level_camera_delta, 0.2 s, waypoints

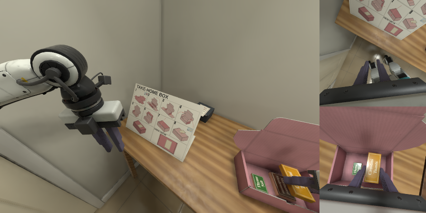R 503 459 129, 16 92 36, 91 0 -40, 51. L -146 317 192, 9 100 0, 100 -9 -1, 30. Camera 559, 0 62 79, 100 0 0

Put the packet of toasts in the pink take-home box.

R506536500503496498498 L500501500500500500500
